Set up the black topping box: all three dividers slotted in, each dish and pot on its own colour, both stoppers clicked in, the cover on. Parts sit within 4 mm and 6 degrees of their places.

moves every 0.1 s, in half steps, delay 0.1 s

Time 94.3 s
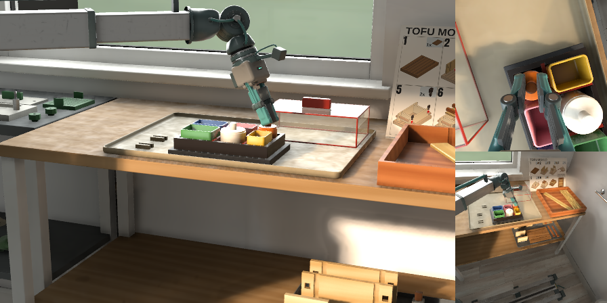C515 R522596668537589474441500419014e478546676

R500502500
hold
hold
hold
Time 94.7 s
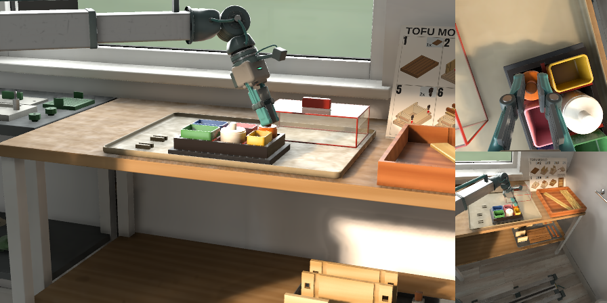C515 R522596668536590474441500419025e478545676

hold
R500496502
R500488502
R502474502
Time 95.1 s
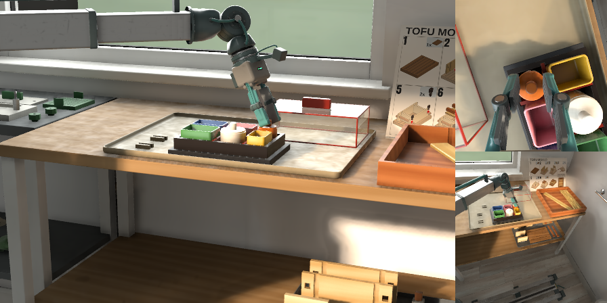C515 R522596668536590474441500419030e478545676

R509448511500498500500
R520428524500494502507
R539422546500490502500
R557432567500486502500
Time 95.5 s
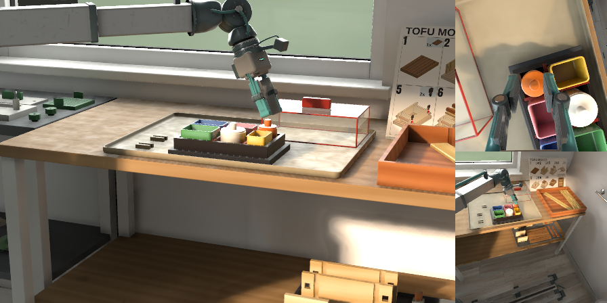C515 R524588671536590474442500418030e481536679

R577454591500482500500
R593474609500476500500
R600490621502474500500
R598498619502476500500
